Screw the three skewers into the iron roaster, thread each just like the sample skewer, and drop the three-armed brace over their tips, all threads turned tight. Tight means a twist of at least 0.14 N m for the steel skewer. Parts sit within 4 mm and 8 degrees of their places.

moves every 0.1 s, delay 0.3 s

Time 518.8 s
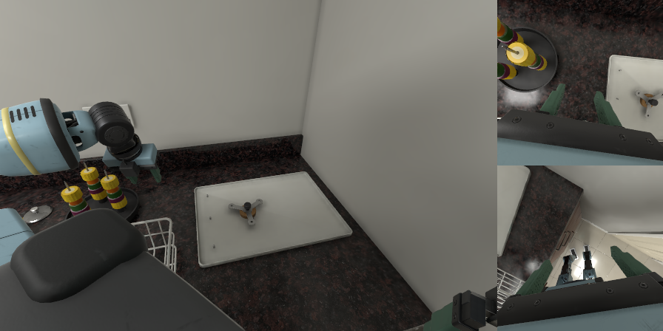C534 R564568263512598516582500443110e593475198 L439598376497593535600500509055e383546308 E535534

L551513505
L550513505500502500500e535515532
L550514505e538513530
L551513506500502500500
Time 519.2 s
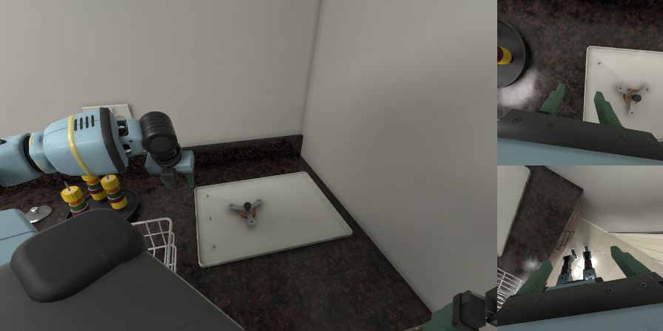C534 R564568263512598516582500443110e593475198 L461604378498594535600500506055e396553323 E535534

L551513506
L551515505500502500500
L547517504
L539522504501501499500
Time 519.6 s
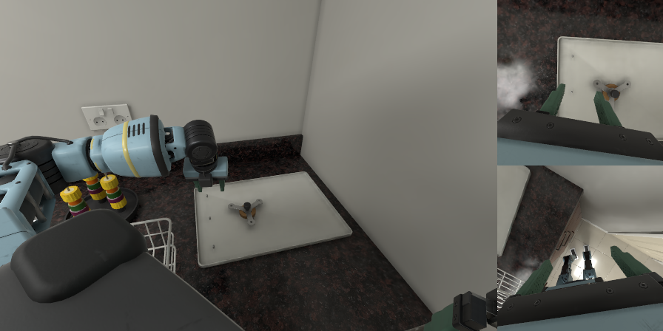C534 R564568262512598517582500443110e593475197 L486611381498594535600500504055e414560335 E535534

L527523503
L513520501500501500500
L503513500
L500506500
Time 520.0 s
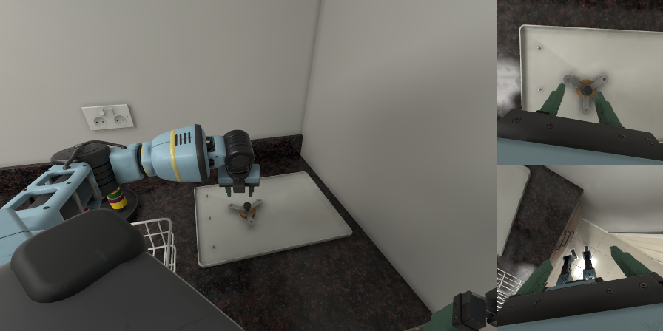C534 R564568262512598516582500443110e593475197 L503620382499594535600500502055e429566340 E535534

L500502500
L500500500
hold
hold
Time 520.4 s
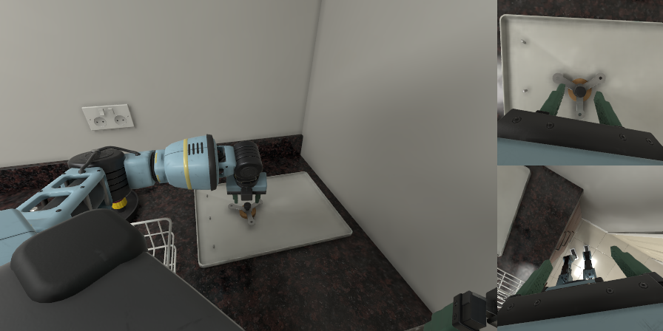C534 R564568262512598516582500443110e593475197 L504623382499594535600500502055e430567340 E535534

hold
L500500500
L500502499
L499502499
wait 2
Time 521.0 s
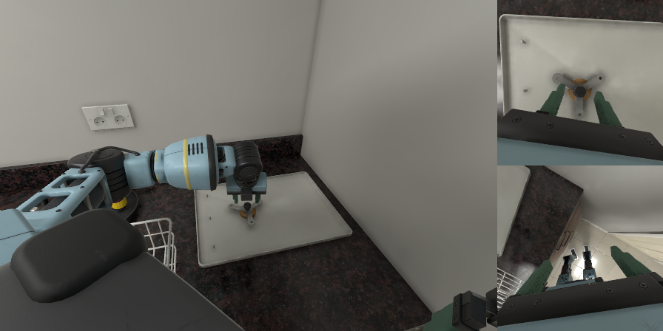C534 R564568262512598516582500443110e593475197 L504624382499594535600500501055e430567340 E535534

hold
L501509500500500500489
L501517499
L501518499
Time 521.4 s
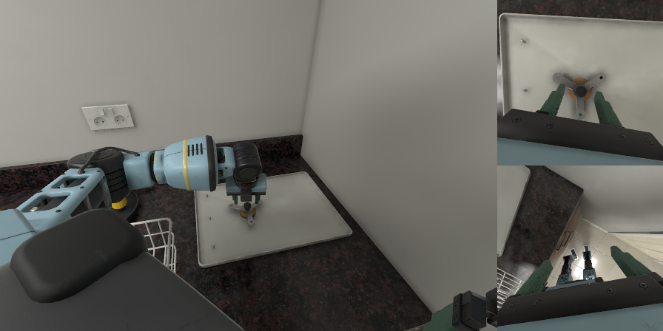C534 R564568262512598516582500443110e593475197 L504624382499593536600500501055e430567340 E535534

L501514500
L500507500
hold
L500500500
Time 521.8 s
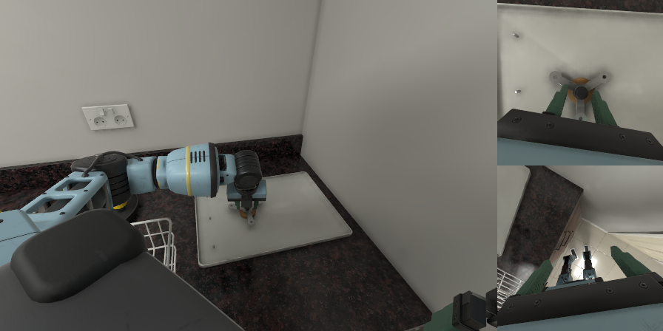C534 R564568262512598516582500443110e593475197 L504631382499594535600500501044e431570340 E535534

hold
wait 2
L500500500500500500460
L500500500500500500460
L500500500500500500460
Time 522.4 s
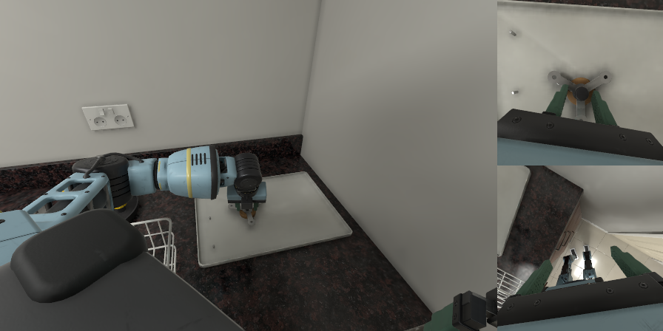C534 R564568262512598516582500443110e593475197 L504631382499594535600500501044e431570340 E535534

L500500500500500500473
hold
hold
L500492500
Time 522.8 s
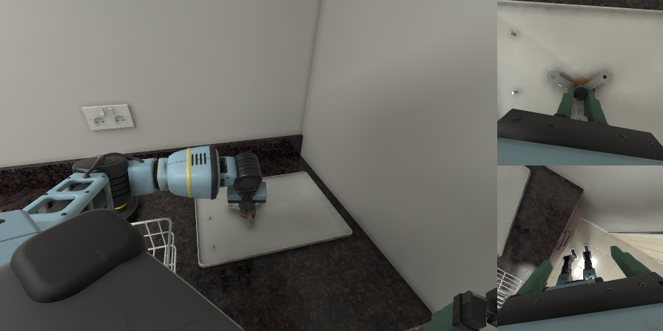C534 R564568262512598516582500443110e593475197 L504631382499594535600500501022e431570340 E535534

L499479500
L491467500500496500500
L478463500500492500500
L464466500500488500500
L455474500500484500500e470482491
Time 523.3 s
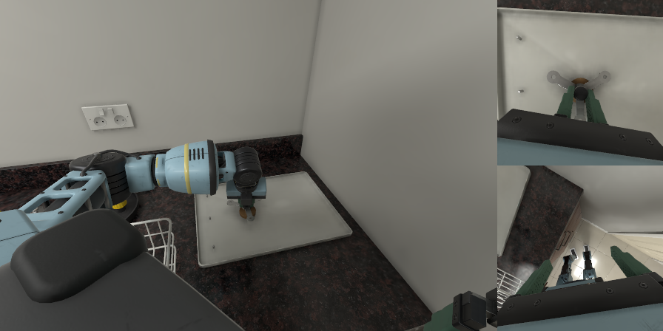C534 R564568262512598516582500443110e593475197 L501621382498593535600500505022e429567340 E535534

L451478500500482500500
L451479500500482500500
L451480499499482501500
L451479500500482501500
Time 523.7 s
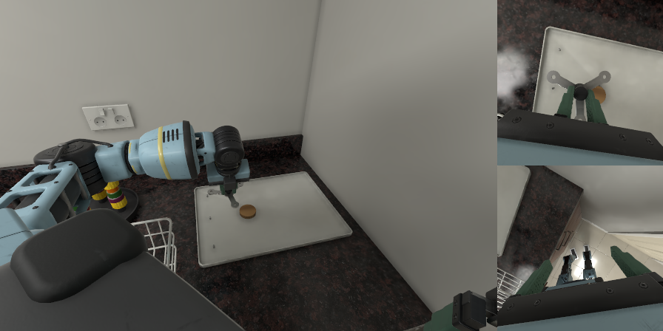C534 R565568263512598516582500443110e593475198 L482609382490593534596499529022e416560336 E535534

L451478500500482500500
L450479500500482500500
L450479500500482501500
L451480500500483501500
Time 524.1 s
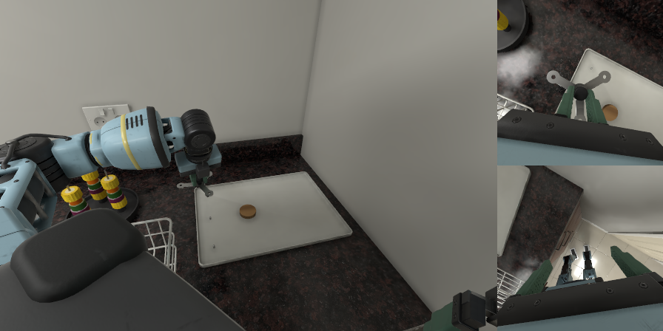C534 R564569263512598516582500443110e593475198 L463601382482594531586500551022e404555329 E535534

L451480500500482500500
L450482500500482500500
L449483500500482500500
L449485500500482501500
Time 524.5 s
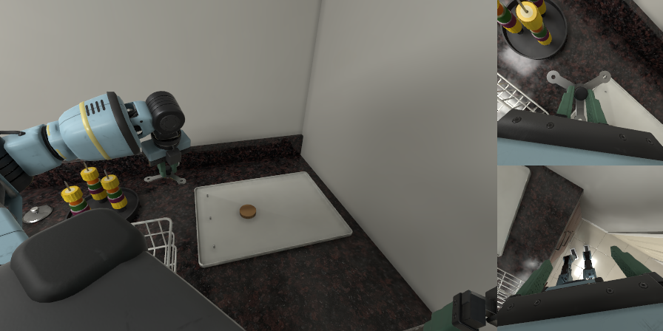C534 R564569263512598516582500443110e593475198 L438592382474594524566499575022e394550321 E535534

L449486500500482501500
L449488500500482500500
L448491500500482500500
L449494500500483501500
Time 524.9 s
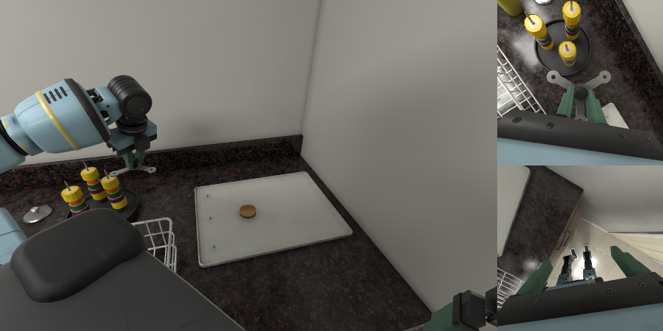C534 R564569263512598516582500443110e593475198 L416585382468593516543500590022e387547314 E535534

L454498500500485501500
L464504500500488500500
L476509500500492500500e497503496
L490513500
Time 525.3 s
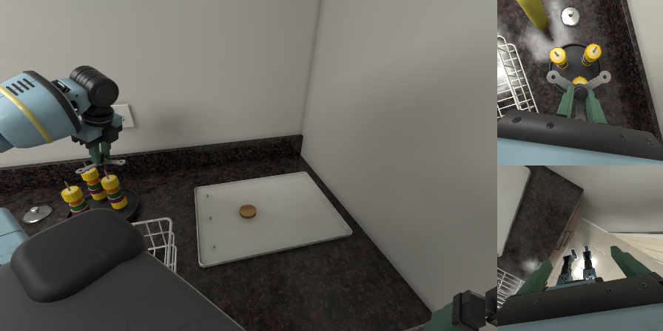C534 R565568263512598516582500443110e593475198 L395584382465594507520500598022e383545308 E535534

L498512500
L500506499500500501500
hold
L500499500
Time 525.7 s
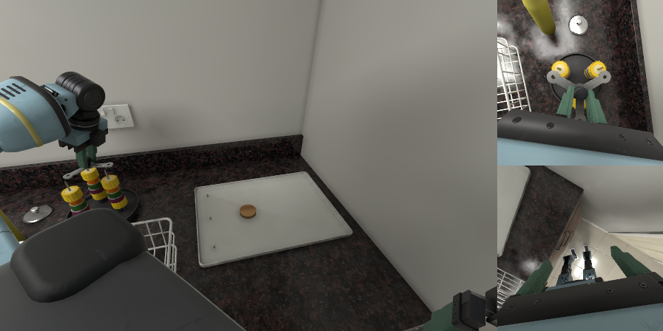C534 R565569263512598516582500443110e593475198 L390589382465593505516500599022e382546307 E535534

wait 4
L501499501
hold
L500499500
hold
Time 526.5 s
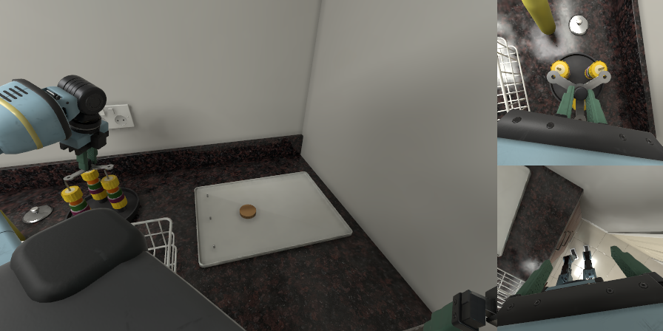C534 R565569263512598516582500443110e593475198 L390588382464593505515500599022e382546307 E535534

hold
L491501501500499500500
L483503501
L486506501
L493508500
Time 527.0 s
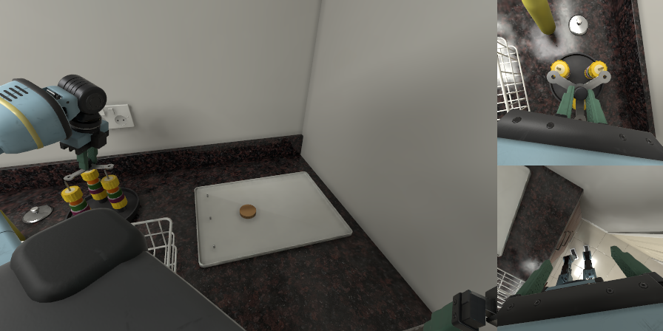C534 R564569263512598516582500443110e593475198 L388589382464593505515500599022e382546307 E535534

L498508500
L500508500
L501512500
L500515500
